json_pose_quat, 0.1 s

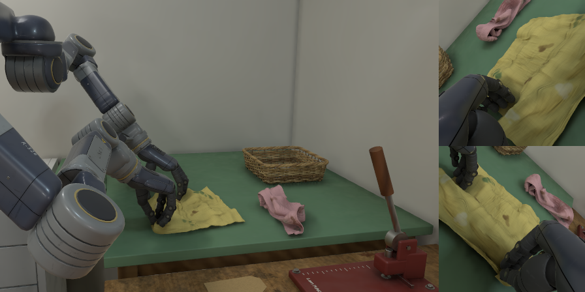R 370 101 29, 6 10 -99, 89 45 10, 0, tips 16 38 125, 22 50 126, 5 48 126, -13 47 122, -27 49 109. L 368 289 16, 4 -1 -100, -99 11 -4, 69, tips 16 -2 124, 21 -87 125, 4 -87 125, -13 -87 122, -27 -88 109. Base. Camera 471 -773 385, 4 98 -21, 100 -4 2
{"right": {"position": [0.370, 0.101, 0.029], "rotation": [0.002, -0.519, -0.852, -0.060], "gripper": 0.000, "thumb": [0.016, 0.038, 0.125], "index": [0.022, 0.050, 0.126], "middle": [0.005, 0.048, 0.126], "ring": [-0.013, 0.047, 0.122], "little": [-0.027, 0.049, 0.109]}, "left": {"position": [0.368, 0.289, 0.016], "rotation": [0.010, -0.668, 0.744, -0.015], "gripper": 0.069, "thumb": [0.016, -0.002, 0.124], "index": [0.021, -0.087, 0.125], "middle": [0.004, -0.087, 0.125], "ring": [-0.013, -0.087, 0.122], "little": [-0.027, -0.088, 0.109]}, "base": [0.000, 0.000, 0.000]}

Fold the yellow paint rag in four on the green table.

{"right": {"position": [0.370, 0.100, 0.029], "thumb": [0.020, 0.078, 0.102], "index": [0.018, 0.028, 0.114], "middle": [0.005, 0.036, 0.118], "ring": [-0.013, 0.048, 0.122], "little": [-0.028, 0.049, 0.110]}, "left": {"position": [0.371, 0.289, 0.015], "rotation": [0.013, -0.668, 0.744, -0.017], "gripper": 0.080, "thumb": [0.015, 0.005, 0.123], "index": [0.021, -0.090, 0.125], "middle": [0.004, -0.090, 0.125], "ring": [-0.013, -0.091, 0.122], "little": [-0.027, -0.093, 0.108]}}
